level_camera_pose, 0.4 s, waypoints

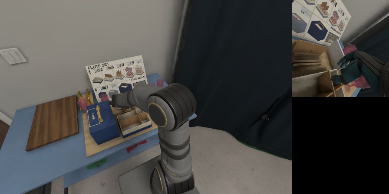R -68 559 480, 9 99 11, 43 -14 89, 34, tips 12 16 105, 17 63 105, 3 63 105. Base. Camera 1512, 0 71 71, 100 0 0
R483640370509599511543486589034t500500500i500500500m500500500 B500500500

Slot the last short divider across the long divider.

R476642386501599510493490599034t501499500
